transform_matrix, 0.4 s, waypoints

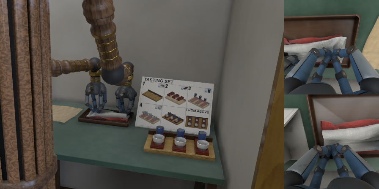R 753 -226 28, 0 0 -100, 71 70 0, 0, tips 0 -8 179, 11 0 180, 0 7 181, -11 0 180. L 714 -57 43, 0 -6 -100, -71 70 -4, 8, tips 0 18 175, 14 0 177, 4 -10 173, -4 4 181. Base. Camera -776 -558 617, 95 14 -28, 17 -98 6
right matrix: -0.704 0.710 0.001 0.753 0.710 0.704 0.004 -0.226 0.002 0.003 -1.000 0.028; gripper: 0.000; thumb: 0.000 -0.008 0.179; index: 0.011 0.000 0.180; middle: 0.000 0.007 0.181; ring: -0.011 0.000 0.180
left matrix: -0.704 -0.710 0.000 0.714 -0.708 0.703 -0.063 -0.057 0.045 -0.045 -0.998 0.043; gripper: 0.008; thumb: 0.000 0.018 0.175; index: 0.014 0.000 0.177; middle: 0.004 -0.010 0.173; ring: -0.004 0.004 0.181
base: 0.000 0.000 0.000

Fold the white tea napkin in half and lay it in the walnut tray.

right matrix: -0.703 0.711 -0.001 0.753 0.711 0.703 0.001 -0.226 0.001 0.000 -1.000 0.026; thumb: 0.000 0.022 0.158; index: -0.032 0.000 0.146; middle: 0.000 -0.036 0.147; ring: 0.032 0.000 0.146
left matrix: -0.705 -0.710 0.002 0.705 -0.708 0.703 -0.058 -0.063 0.040 -0.043 -0.998 0.032; gripper: 0.000; thumb: 0.000 0.001 0.163; index: -0.020 0.000 0.151; middle: 0.000 0.016 0.153; ring: 0.041 0.000 0.146
